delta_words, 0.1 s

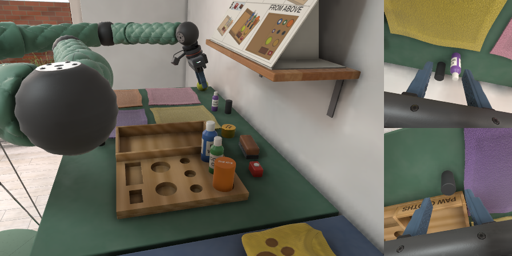R -300 354 783, 20 98 5, -25 0 97, 54. L 58 319 1085, 34 94 8, -24 1 97, 49. Base. Camera 460, 2 44 90, 100 -4 0

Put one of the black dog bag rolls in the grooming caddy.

R right 1 tipaway 0 L right 28 down 10 away 29 tipaway 0 B500500500
